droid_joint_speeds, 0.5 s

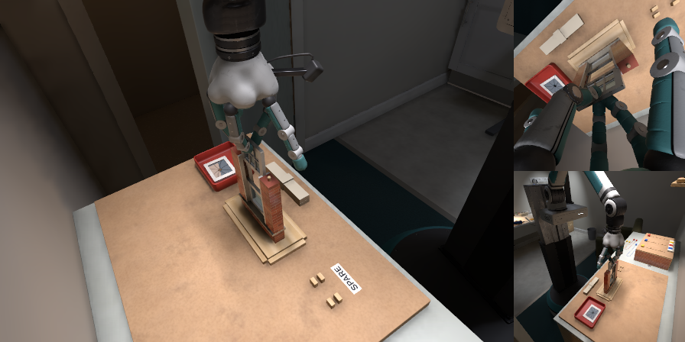R joints 6 41 89 -2 48 -19, 659 -70 233, 3 -2 -100, 97 24 2, 3, tips 0 -9 146, 94 -30 143, 6 8 147, -6 7 147, -89 -29 145. Torso joints 860. Camera 747 347 551, -16 -72 -67, -94 31 -11

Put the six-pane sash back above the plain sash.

[0.01, 0.13, -0.08, 0.05, 0.01, -0.05, 1.00, 0.000, 0.000, 0.000, 0.000, 0.000, 0.000, 0.000, 0.000, 0.000, 0.000, 0.000, 0.000, 0.000, 0.000, 0.000, 0.000]
